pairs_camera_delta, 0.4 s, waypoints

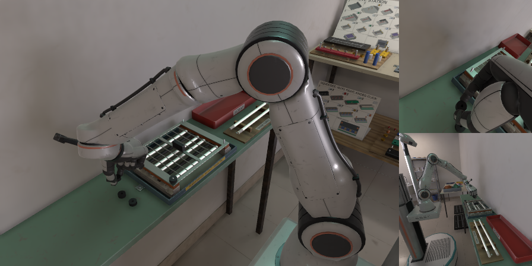R -251 130 938, -18 77 61, 28 -56 78, 7, tips 22 46 176, 23 84 178, 9 64 89, -15 61 79, -31 60 72. Base. Camera 1570, -2 -81 -58

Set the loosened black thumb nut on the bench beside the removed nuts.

position x=-14 y=+5 z=+9 grip=-7 thumb thumb_x=+2 thumb_y=+17 thumb_z=-6 index index_x=+3 index_y=-17 index_z=-6 middle middle_x=+0 middle_y=+0 middle_z=+0 ring ring_x=+0 ring_y=+0 ring_z=+0 little little_x=+1 little_y=-1 little_z=+1 | base forward=+0 left=+0 turn_left=+0.0
